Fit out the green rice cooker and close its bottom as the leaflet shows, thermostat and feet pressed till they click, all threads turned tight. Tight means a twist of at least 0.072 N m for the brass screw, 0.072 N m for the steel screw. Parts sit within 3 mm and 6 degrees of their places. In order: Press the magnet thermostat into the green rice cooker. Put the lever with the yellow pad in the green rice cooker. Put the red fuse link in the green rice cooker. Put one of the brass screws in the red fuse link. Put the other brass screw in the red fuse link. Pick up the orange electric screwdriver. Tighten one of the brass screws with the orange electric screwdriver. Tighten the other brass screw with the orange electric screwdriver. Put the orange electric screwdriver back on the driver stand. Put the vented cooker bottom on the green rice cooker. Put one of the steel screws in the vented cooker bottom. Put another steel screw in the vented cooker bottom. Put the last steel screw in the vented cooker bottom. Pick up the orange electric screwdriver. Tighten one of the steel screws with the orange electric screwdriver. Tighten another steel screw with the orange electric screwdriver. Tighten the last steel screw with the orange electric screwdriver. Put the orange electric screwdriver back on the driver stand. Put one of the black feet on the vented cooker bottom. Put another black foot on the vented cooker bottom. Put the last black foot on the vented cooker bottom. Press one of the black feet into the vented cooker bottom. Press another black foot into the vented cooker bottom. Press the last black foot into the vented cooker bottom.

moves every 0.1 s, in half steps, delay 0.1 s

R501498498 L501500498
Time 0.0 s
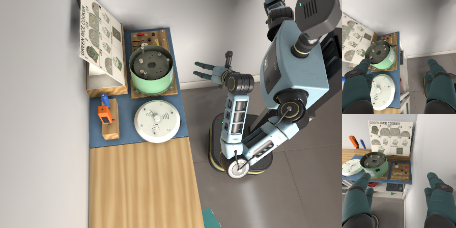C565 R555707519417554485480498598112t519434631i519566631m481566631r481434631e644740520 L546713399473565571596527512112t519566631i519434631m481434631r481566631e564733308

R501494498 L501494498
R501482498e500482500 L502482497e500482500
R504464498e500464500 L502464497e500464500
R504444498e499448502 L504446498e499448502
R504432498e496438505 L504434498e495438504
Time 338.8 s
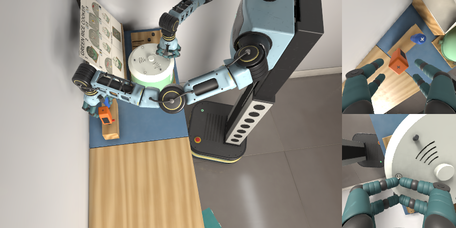C565 R503757451500600500401500514000t519493609i519508609m481506608r481494608e549711512 L432736368500600500561500579062t519539631i519461631m481461631r481539631e507686351

hold
R503498502
hold
hold
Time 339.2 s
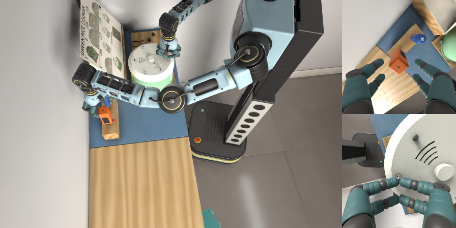C565 R503757451500600500401500514000t519493609i519508609m481506608r481494608e549711512 L432736368500600500561500579062t519539631i519461631m481461631r481539631e507686351

R503498502
hold
R502500501
R502502501
hold
R503502502
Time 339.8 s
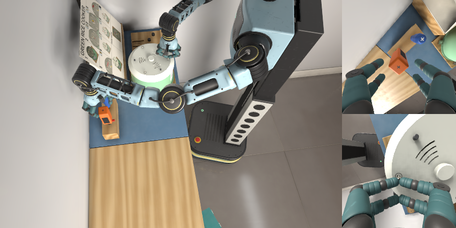C565 R503757451500600500401500514000t519493609i519508609m481506608r481494608e549711512 L432736368500600500561500579062t519539631i519461631m481461631r481539631e507686351

R503502502
R503504502
hold
hold
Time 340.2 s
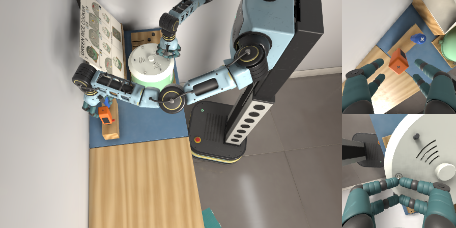C565 R503757451500600500401500514000t519493609i519508609m481506608r481494608e549711512 L432736368500600500561500579062t519539631i519461631m481461631r481539631e507686351

R503502500
R503502500
R503504500
hold
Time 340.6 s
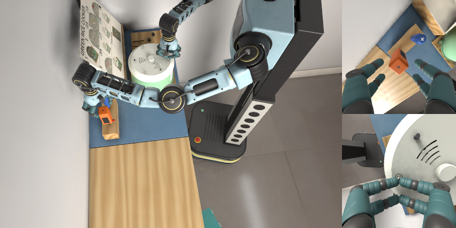C565 R503758451500600500401500514000t519493609i519508609m481506608r481494608e549711512 L432736368500600500561500579062t519539631i519461631m481461631r481539631e507686351

hold
hold
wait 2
Rt500502499i500496498m500498499r500502499
Rt500501500i500499500m500499500r500501500
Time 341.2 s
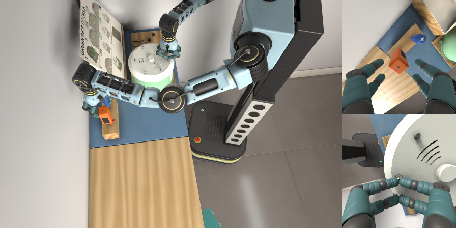C565 R503758451500600500401500514000t519493609i519508609m481506608r481494608e549711512 L432736368500600500561500579062t519539631i519461631m481461631r481539631e507686351

Rt500498500i500502500m500502500r500498500
Rt500496500i500504500m500504500r500496500
Rt500493500i500507500m500507500r500493500
Ri500505500
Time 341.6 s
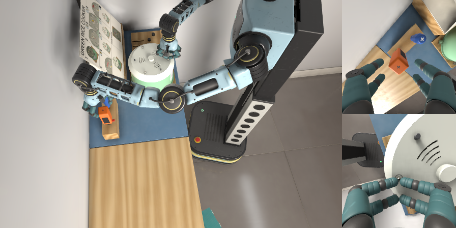C565 R503758451500600500401500514004t519490609i519510609m481509609r481491608e549711512 L432736368500600500561500579062t519539631i519461631m481461631r481539631e507686351

hold
Rm500503500
Rr500499500
Rr500499500
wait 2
R503482502
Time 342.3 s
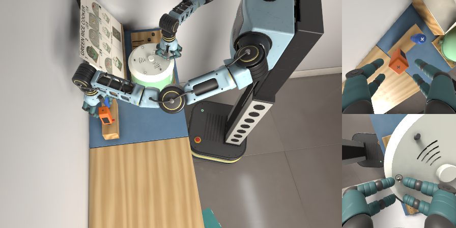C565 R503758451500600500401500514012t519486609i519514609m481515609r481486609e549711512 L432736368500600500561500579062t519539631i519461631m481461631r481539631e507686351

R502464504499500502500t500494499i500506499m500505500r500494500
R501450513489504505500i500506499m500506500
R501448523480508508500i500506500
R501462523480508508500t500498500r500497500
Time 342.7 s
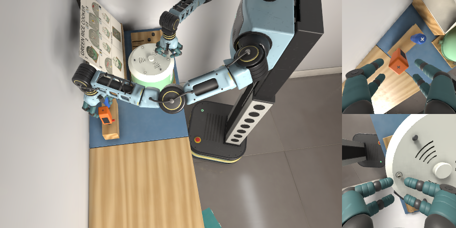C565 R503754452499600498401500514020t519482609i519518609m481518609r481482609e549711513 L431736368500600500561500579062t519539631i519461631m481461631r481539631e507686351

hold
hold
hold
hold
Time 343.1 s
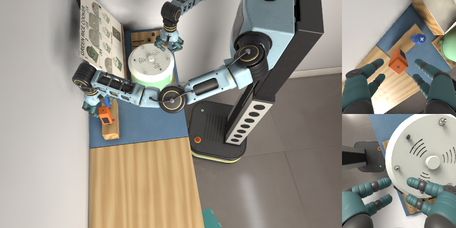C565 R503750454496599490402498517025t519480609i519521609m481521609r481479609e552710518 L432736369500600500561500579062t519539631i519461631m481461631r481539631e507686351

hold
Re514526478
Re531552451
Re544570426
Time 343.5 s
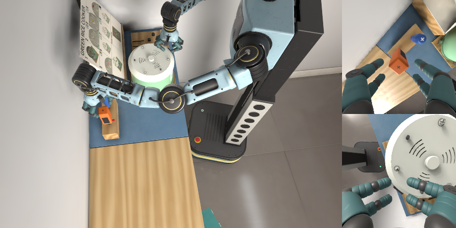C565 R502749454496599490402498518025t519480609i519521609m481521609r481479609e553711517 L431736368500600500561500579062t519539631i519461631m481461631r481539631e507686351

Re550572410
R504500501e553566400
Re547552401
hold
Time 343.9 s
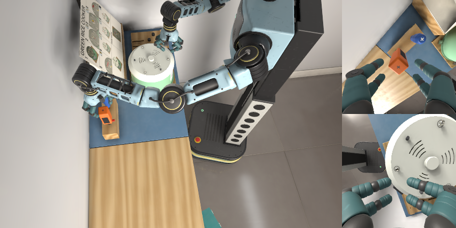C565 R502749454496599489402498517025t519480609i519521609m481521609r481479609e560722505 L432736368500600500561500579062t519539631i519461631m481461631r481539631e507686351

hold
hold
hold
hold
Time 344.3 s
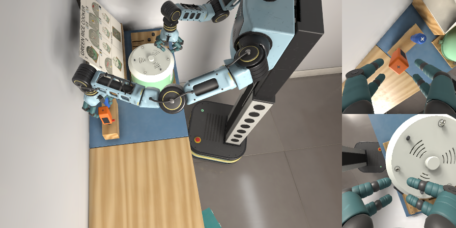C565 R503749454496599489402498517025t519480609i519521609m481521609r481479609e564726497 L432736368500600500561500579062t519539631i519461631m481461631r481539631e506686351

R503500502
Rt500498500i500501500m500501500r500499500 Lt500499500i500501500m500501500r500499500
R504498505496500502500t500495501i500505501m500505501r500495501 L504508501
R502496511492502504500t500498500i500501500m500502500r500499500 L504526501
R502492518483506507500t500494503i500506503m500507503r500494503 L504548501t500496500i500506500m500506500r500494500
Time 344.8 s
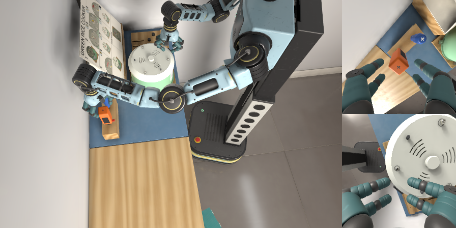C565 R503749454496599489402498518030t519477609i519523609m481523609r481477609e565726497 L432737368500600500561500579061t519539631i519462631m481462631r481538631e507686351

R500490527475510511500t500497502i500502501m500502501r500498501 L506568502t500488499i500518498m500518498r500482498
R501486536466512513500t500489508i500512508m500512508r500488508e551516518 L506582502t500493500i500510499m500510499r500490499
R501484540462514515500i500508506m500508506r500492506 L506590502t500481496i500527493m500527493r500473493
R501484543458514517500t500489510i500514513m500514513r500486513 L506584502t500503501i500494501m500494501r500506501
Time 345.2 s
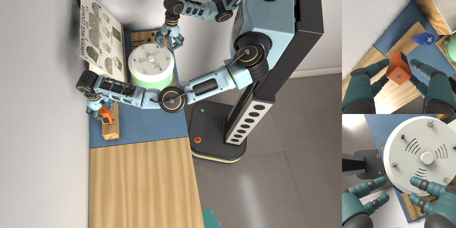C565 R502748458490596475403495523043t519470615i519529614m481529614r481471614e570727500 L432748368500600500561500579040t519530631i519474630m481474630r481526630e507689353

R500484544458516517500t500491511i500510511m500509511r500490511 L504574501t500502501i500494502m500494502r500506502
R499484546458516517500t500491511i500513513m500512513r500487513 L504556501t500502501i500497502m500496502r500503502
R499484546458516517500t500492508i500508508m500508508r500492508 L504532501t500479494i500529489m500529490r500471490
R502484546457516518500t500489505i500511505m500511505r500489505 L504512501t500463483i500551468m500551469r500450469
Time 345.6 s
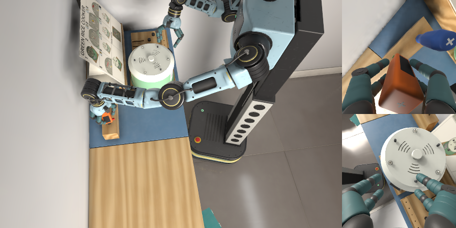C565 R502745464479587455406494532070t519457627i519543628m481543627r481457627e580730502 L432759368500600500561500579037t519527631i519474631m481474631r481526631e507692357

R503484544457516518500t500494502i500503502m500504502r500496502 Lt500501501i500499501m500498501r500502501
R501484543457516518500t500491501i500509501m500509501r500491501 Lt500489497i500521492m500520492r500478491
R500484544457516516500t500492501i500509501m500509501r500491501 Lt499474487i500540473m500539474r500458472
R498486543457516516500t500493500 Lt499463476i500550454m500550455r500448454
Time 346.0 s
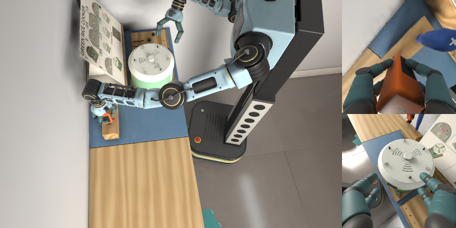C565 R501742471467572439409494542089t519447631i519552631m481552631r481448631e590731502 L432760368500600500561500579021t519520629i519482630m481482630r481520630e507692358

R498486543458516517500t500497500r500496500 Lm500548456
R499486542458516517500 Lt499466478i500549455
R501486540461516516500 Lt499467479r500450455
R501488536465514514500
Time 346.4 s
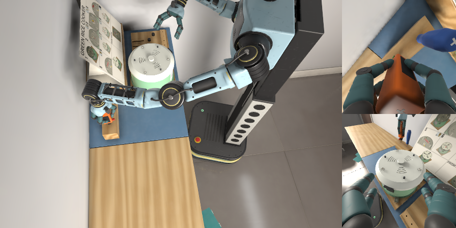C565 R501740477456553427414497550100t519442631i519558631m481558631r481442631e596731499 L432760368500600500561500579018t519518628i519483629m481484629r481518630e507692358

R500490527472510512500
R502494518481508509500
R500496510489504505500
hold
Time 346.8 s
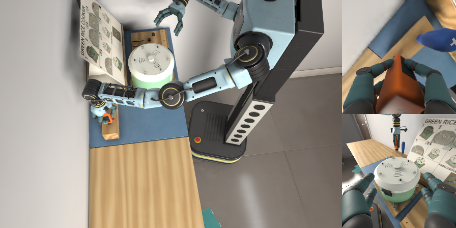C565 R500738481449539423417499555100t519442631i519559631m481558631r481442631e598732496 L432760368500600500561500579018t520518628i519483629m481484629r481518630e507692358

hold
hold
hold
hold
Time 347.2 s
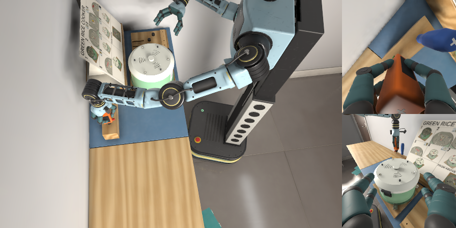C565 R500738481448538423417500556100t519442631i519559631m481558631r481442631e598732496 L432760368500600500561500579018t520518628i519483629m481484629r481518630e507692358

hold
hold
R501500498
hold
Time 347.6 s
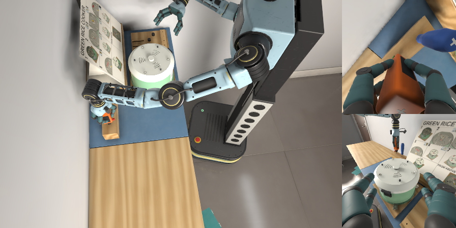C565 R500738481448538423417500556100t519442631i519559631m481558631r481442631e598732496 L432760368500600499561500579018t520518628i519483629m481484629r481518630e507692358

hold
hold
hold
hold
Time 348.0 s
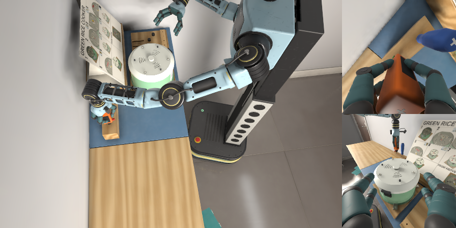C565 R500738481448538423417500556100t519442631i519559631m481558631r481442631e598732495 L432760368500600500561500579018t520518628i519483629m481484629r481518630e507692358

hold
hold
hold
hold
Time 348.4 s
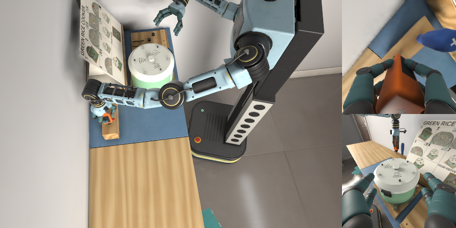C565 R500738481448538423417500556100t519442631i519559631m481558631r481442631e598732495 L432760368500600499561500579018t520518628i519483629m481484629r481518630e507692358

hold
hold
hold
Lt498467480i501549455m501547456r501450454
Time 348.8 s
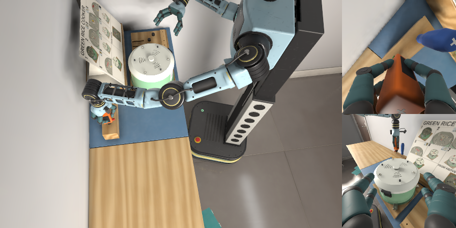C565 R500738481448538423417500556100t519442631i519559631m481558631r481442631e598732495 L432760368500600500561500579018t520518628i519483629m481484629r481518630e507692358

hold
hold
L503488500
L502468501
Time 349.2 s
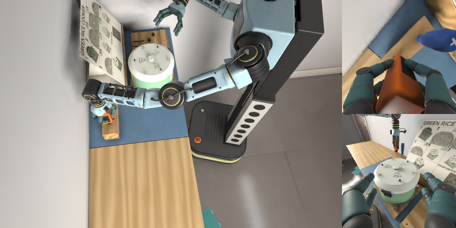C565 R500738481448538423417500556100t519442631i519559631m481558631r481442631e598732495 L432760368500600500561500579018t519518628i519483629m481484629r481518630e507692358

L502436501
L503398502
L504372501502504501500
R504498501 L506354502502512501500
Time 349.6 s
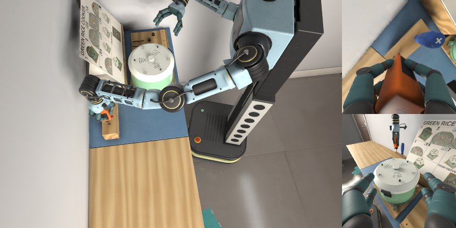C565 R500738481448538423417500556100t519442631i519559631m481558631r481442631e598732495 L432750369500600500561500579018t519518628i519483629m481484629r481518630e507691355

L509352511501522498500
L514354528501530498500e485450489
L527378559501532498500
L540410591500532500500
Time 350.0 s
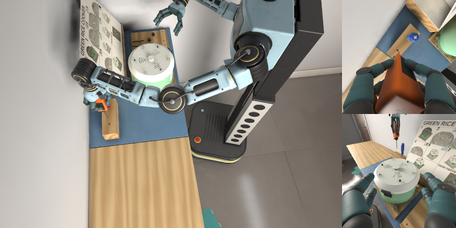C565 R500738481448538423417500556100t519442631i519559631m481558631r481442631e598732495 L433729371500600500570500572018t519518628i519483629m481484629r481518630e506686351

L550442618498528499500
L554460633498526499500
L556470642501526498500e488498548
L556476644501524498500e486484547
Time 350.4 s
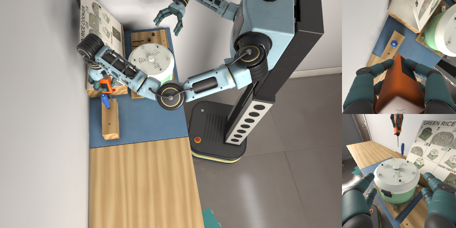C565 R500738481448538423417500556100t519442631i519559631m481558631r481442631e598732495 L440719388500600500580500560018t519518628i519483629m481484629r481518630e505685353

L557478643501524498500e483472547
L557480643501524498500e482466556
L558482641501524498500e485472565
L557484643501526498500
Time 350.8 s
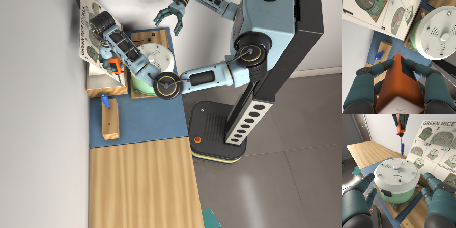C565 R500738481448538423417500556100t519442631i519559631m481558631r481442631e598732495 L448717411501600500587499549018t519518628i519483629m481484629r481518630e503682361

L557486643501528498500i501549455m501547456r501450453
L557488643501528498500
L558490641503530500500
L558492641503530500500
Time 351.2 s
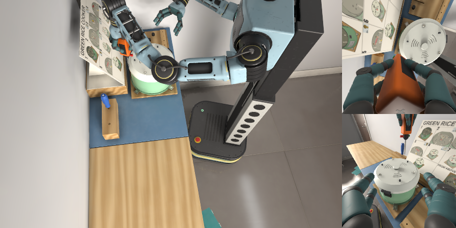C565 R500738481448538423417500556100t519442631i519559631m481558631r481442631e598732495 L456715433502600499593498536018t519518628i519483629m481484629r481518630e502679374

L558492638502530501500
L556492634500528500500
L550494618500526500500
L542494595502520501500
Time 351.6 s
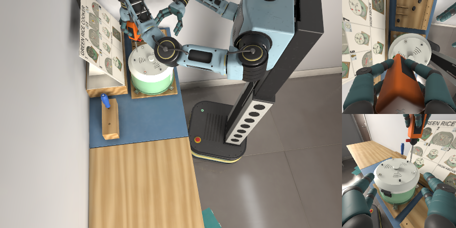C565 R500738481448538423417500556100t519442631i519559631m481558631r481442631e598732495 L464714455502600499598498520018t519518628i519483629m481484629r481518630e504676391

L530496561502514501500
L518496530t499468481i501549455m501547456r501450453
L507496510
hold
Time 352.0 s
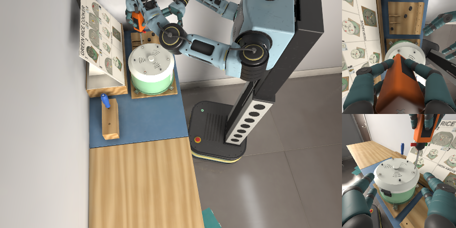C565 R500738482448538423417500556100t519442631i519559631m481558631r481442631e598732495 L468714466502600499599498513018t519518628i519483629m481484629r481518630e508673402

hold
hold
Li501548455m501547456r501450453
Li501548455m501547456r501450453
Li501548455m501547456r501450453
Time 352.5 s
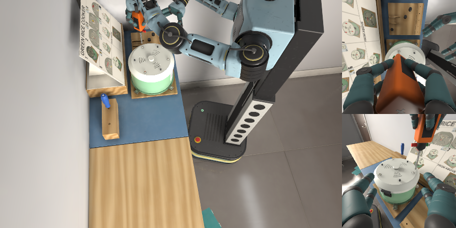C565 R500738481448538423417500556100t519442631i519559631m481558631r481442631e598732495 L468714466502600500599498513018t519518628i519483629m481484629r481518630e508673403

Li501548455m501547456r501450453
Li501548455m501547456r501450453
Li501548455m501547456r501450453
L504496495i501548455m501547456r501450453
L503496492i501548455m501547456r501450453
Li501548455m501547456r501450453
Li501548455m501547456r501450453
Li501548455m501547456r501450453
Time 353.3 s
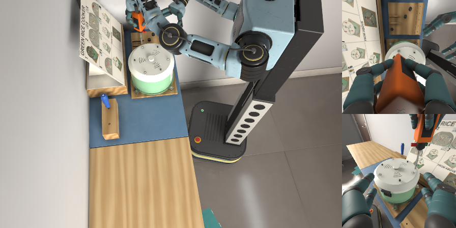C565 R500738481448538423417500556100t519442631i519559631m481558631r481442631e598732495 L468714465502600500599498513018t519518628i519483629m481484629r481518630e508673402

Li501548455m501547456r501450453
Li501548455m501547456r501450453
Lt498468482i501548455m501547456r501450453
Li501548455m501547456r501450453
Li501548454m501547455r501450452
Li501548454m501547456r501450452
Li501548454m501547456r501450452
L502498497i501548455m501547456r501450452
Li501548455m501547456r501450452
Li501548455m502547456r501450452
Li501548455m502547456r501450452
Li501548455m502547456r501450452
Li501548455m502547456r501450452
Li501548455m502547456r501450452
Li501548455m502547456r501450452
Li502548455m502547456r501450452
Li502548455m502547456r501450452
Li502548455m502547456r501450452
Li502548455m502547456r501450452
Li502548455m502547456r501450452
Li502548455m502547456r501450452
Li502548455m502547456r501450452
L505502494i502548455m502547456r501450452
L504508491i502548455m502547456r501450452
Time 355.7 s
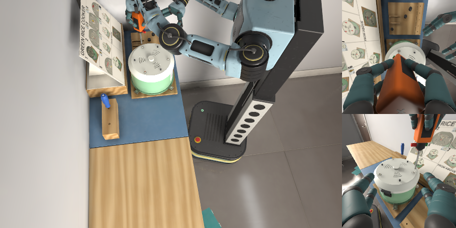C565 R500738481448538423417500556100t519442631i519559631m481558631r481442631e598732495 L468714465502600500599498513018t519518629i519483629m481484629r481518630e508673402

L504512491i502548455m502547456r501450452
L503514492i502548455m502547456r501450452
L504512495i502548455m502547456r501450452
L502508497i502548455m502547456r502450452
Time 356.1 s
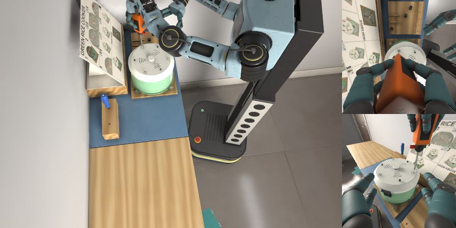C565 R500738481448538423417500556100t519442631i519559631m481558631r481442631e598732495 L468716465502600500599498513018t519518629i519483629m481484629r481518630e508675401

L502504497i502548455m502547456r502450452
Li502548455m502547456r502450452
Li502548454m502547455r502450451
Li502548454m502547455r502450451
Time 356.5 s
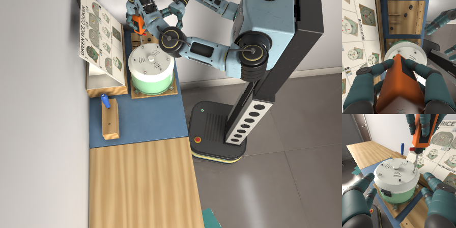C565 R500738481448538423417500556100t519442631i519559631m481558631r481442631e598732495 L468718465502600500599498513018t519518629i519483629m481484629r481518630e508675401

Li502548454m502547455r502450451
Li502548454m502547455r502451451
Li502548454m502547455r502451451
Li502548454m502547455r502451451
L504500498i502548454m502547455r502451451
L504504498i502548454m502547455r502451451
